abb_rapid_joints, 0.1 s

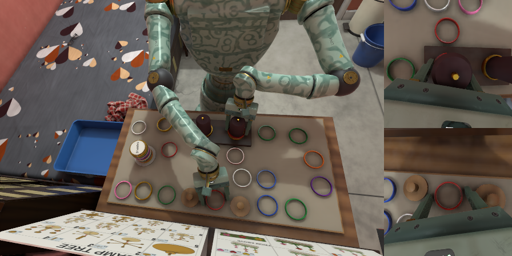R joints 80 0 -78 44 67 -64 -130, 716 -5 25, 50 16 -85, 29 -96 0, 78. L joints 74 29 -87 124 75 -110 -64, 448 61 52, 42 -9 -90, -20 -98 0, 67. Torso joints 244. Base. Camera 829 23 785, -45 -17 -88, -13 98 -12
T_ROB_R: MoveAbsJ [80.2,0.0,-77.7,44.0,67.4,-64.0,-130.3], vmax, fine, tool0;
T_ROB_R: g_MoveTo 77.6;
T_ROB_L: MoveAbsJ [74.1,29.1,-86.6,123.7,74.7,-110.2,-63.9], vmax, fine, tool0;
T_ROB_L: g_MoveTo 67.3;
Set_torso [244.0];
Set_base [0.0,0.0,0.0];

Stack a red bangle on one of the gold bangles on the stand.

T_ROB_R: MoveAbsJ [80.2,-0.2,-77.6,43.6,67.4,-63.9,-130.6], vmax, fine, tool0;
T_ROB_R: g_MoveTo 63.6;
T_ROB_L: MoveAbsJ [74.1,29.0,-86.7,123.7,74.8,-110.5,-63.1], vmax, fine, tool0;
T_ROB_L: g_MoveTo 78.3;
Set_base [0.1,0.2,0.0];
